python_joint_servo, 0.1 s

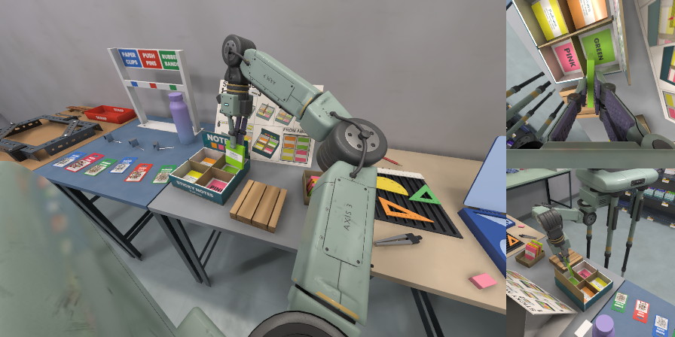R joints -5 111 -75 72 -60 114 3, 581 376 153, -22 -5 -97, 97 -11 -21, 10. Torso joints 603. Base. Camera 225 49 443, 62 45 -64, 58 -81 0
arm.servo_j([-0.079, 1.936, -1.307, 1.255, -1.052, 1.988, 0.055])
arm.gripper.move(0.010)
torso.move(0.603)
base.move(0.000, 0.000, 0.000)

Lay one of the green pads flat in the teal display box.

arm.servo_j([-0.154, 1.921, -1.301, 1.204, -1.072, 2.000, -0.170])
arm.gripper.move(0.007)
torso.move(0.602)
